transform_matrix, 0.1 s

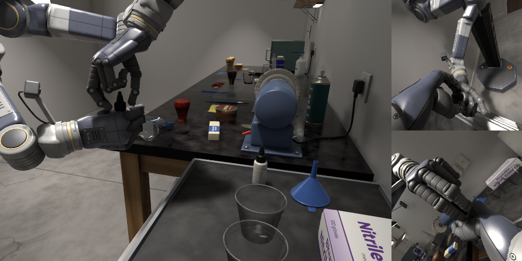R 475 129 179, 23 97 8, 97 -24 7, 0, tips 19 46 120, 20 38 80, 5 35 72, -9 29 67, -16 23 77. L 461 69 211, 3 2 -100, 73 68 3, 32, tips 15 -24 124, 24 -70 125, 6 -70 125, -10 -40 64, -21 -39 58. Camera 754 -383 342, -27 90 -35, 96 29 0
right matrix: -0.085 0.969 0.231 0.475 -0.065 -0.236 0.970 0.129 0.994 0.067 0.083 0.179; gripper: 0.000; thumb: 0.019 0.046 0.120; index: 0.020 0.038 0.080; middle: 0.005 0.035 0.072; ring: -0.009 0.029 0.067; little: -0.016 0.023 0.077
left matrix: -0.680 0.733 0.029 0.461 0.733 0.680 0.016 0.069 -0.008 0.032 -0.999 0.211; gripper: 0.032; thumb: 0.015 -0.024 0.124; index: 0.024 -0.070 0.125; middle: 0.006 -0.070 0.125; ring: -0.010 -0.040 0.064; little: -0.021 -0.039 0.058

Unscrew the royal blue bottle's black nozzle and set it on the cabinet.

right matrix: -0.084 0.969 0.231 0.475 -0.064 -0.236 0.970 0.129 0.994 0.067 0.082 0.179; thumb: 0.021 0.057 0.117; index: 0.019 0.032 0.076; middle: 0.005 0.034 0.069; ring: -0.009 0.031 0.064; little: -0.015 0.023 0.077
left matrix: -0.681 0.732 0.029 0.461 0.733 0.680 0.016 0.069 -0.008 0.032 -0.999 0.211; gripper: 0.025; thumb: 0.015 -0.027 0.124; index: 0.024 -0.065 0.125; middle: 0.006 -0.067 0.125; ring: -0.010 -0.040 0.066; little: -0.021 -0.039 0.060
